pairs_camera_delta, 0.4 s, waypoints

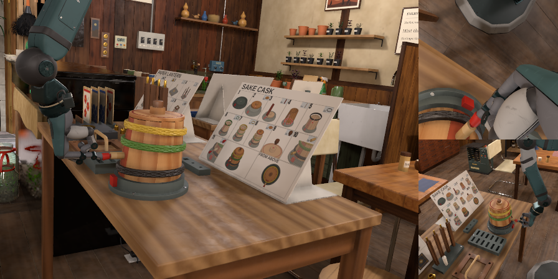R -258 38 873, 70 41 59, -58 80 14, 0, tips 21 44 80, 18 45 124, 6 44 74. Base. Camera 323, 9 -98 -20

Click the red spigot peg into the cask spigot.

position x=+14 y=-2 z=+16 rotation rx=+0.9 ry=+0.3 rz=-0.7 thumb thumb_x=+1 thumb_y=+1 thumb_z=+0 index index_x=-1 index_y=+8 index_z=+1 middle middle_x=+0 middle_y=+0 middle_z=+0 | base forward=+0 left=+0 turn_left=+0.0
